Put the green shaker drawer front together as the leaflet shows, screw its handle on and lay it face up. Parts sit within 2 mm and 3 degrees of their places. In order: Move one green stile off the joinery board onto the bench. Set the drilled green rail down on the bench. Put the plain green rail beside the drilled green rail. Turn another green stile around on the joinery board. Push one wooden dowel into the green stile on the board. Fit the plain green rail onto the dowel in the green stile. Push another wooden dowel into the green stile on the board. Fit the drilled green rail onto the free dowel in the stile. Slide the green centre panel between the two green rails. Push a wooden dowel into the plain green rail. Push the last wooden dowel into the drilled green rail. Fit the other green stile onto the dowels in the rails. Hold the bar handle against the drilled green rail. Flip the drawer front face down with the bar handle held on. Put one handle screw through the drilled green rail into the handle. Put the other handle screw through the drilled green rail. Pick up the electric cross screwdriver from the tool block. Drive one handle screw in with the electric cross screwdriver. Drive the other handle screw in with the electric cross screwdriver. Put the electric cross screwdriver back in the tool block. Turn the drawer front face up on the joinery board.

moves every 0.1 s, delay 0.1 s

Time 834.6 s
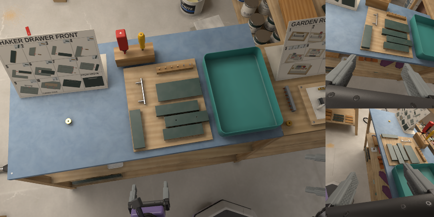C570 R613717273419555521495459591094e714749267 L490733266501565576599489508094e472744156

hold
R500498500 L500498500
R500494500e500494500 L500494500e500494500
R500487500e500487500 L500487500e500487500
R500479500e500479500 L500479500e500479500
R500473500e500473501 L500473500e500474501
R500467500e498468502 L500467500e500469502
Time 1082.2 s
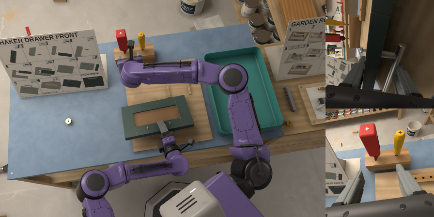C570 R465747399486566574598500519066e554696343 L499788332469545584509589456055e445723264

hold
R500499501502500501500
hold
hold
hold
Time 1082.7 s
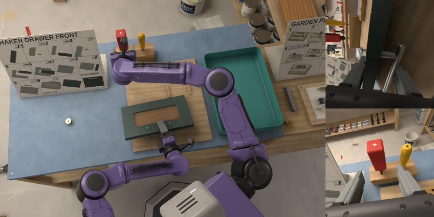C570 R460746405488559580599500515066e547698342 L499788332469544584509589456055e445723264

hold
hold
hold
hold
hold
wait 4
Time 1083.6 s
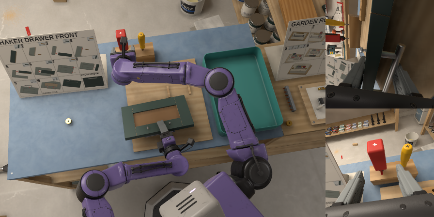C570 R460746405488559580599500515066e547698342 L499788332470544584509589456055e445723264

hold
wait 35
R497506514
R494514528501500500497
R492520538
R491521538501499501500
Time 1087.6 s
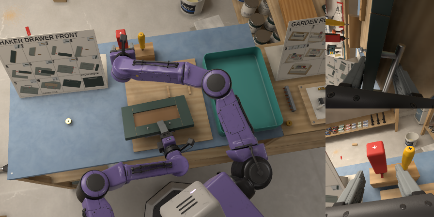C570 R459750412488559580599500514063e543702341 L499788332469545584509589456055e445723264

R493519533
R495518528
R496517524
R496516522
R497511516
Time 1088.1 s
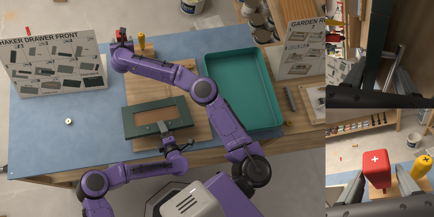C570 R457757423488558580599500515063e537709339 L499788332470544584509589456055e445723264

hold
hold
R500500499
hold
R500500499500500500460
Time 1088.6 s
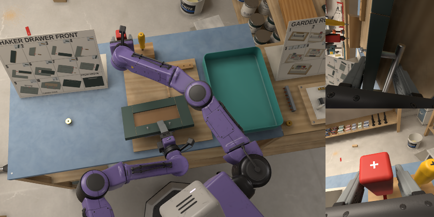C570 R456759426487558580599501515063e533713337 L499788332470544584509589456055e445723264

R500500500500500500460
R500500500500500500460
R500500499500500500490
R500500499500500500490
R500500499500500500490
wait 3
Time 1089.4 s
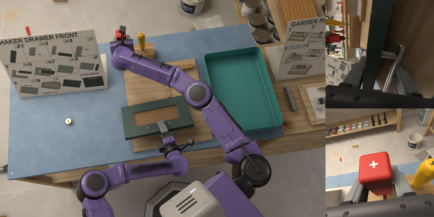C570 R456759426487558580599501515046e533713337 L499788332470544584509589456055e445723264

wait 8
R500490500
R500478500
R501460500
R501448498
R503442495
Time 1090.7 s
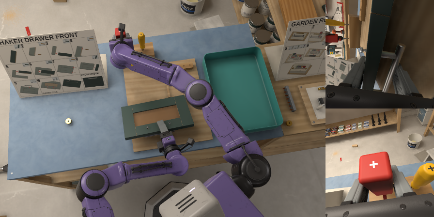C570 R456752427487559580599500515046e534708338 L499788332470544584509589456055e445723264

R504444489499500500500
R509457470496500499500
R516471449493499499500
R523485430491499498500
R527492421489499498500
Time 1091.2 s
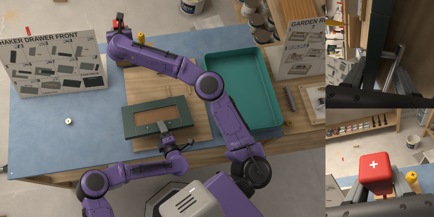C570 R458735419487561578599501516046e541698340 L499788332470544584509589456055e445723264

R528495417488499497500
R527496417488499497500
R527496416488499497500e532483499
R527496416488499497500
R527496416488499497500
